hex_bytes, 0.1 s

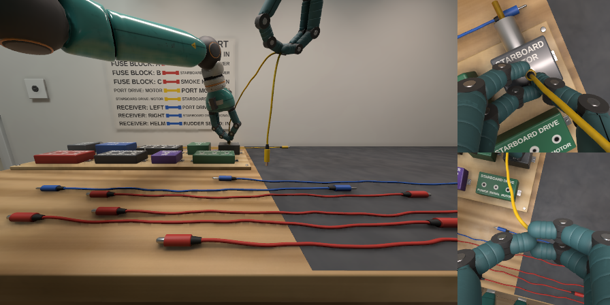R 98 -121 328, -14 91 40, 96 4 27, 0, tips 0 -6 129, 12 3 130, -12 4 131. L 0 56 499, 24 93 28, 88 -8 -48, 0, tips 0 6 144, 12 -12 147, -12 2 142. Base. Head 0 13. Camera 126, 0 22 98, 100 0 0

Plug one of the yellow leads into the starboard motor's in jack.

800800800800800800FF680080080080080080080080080081E8077DD800800800FFB800800800800800800800800800800800800800800
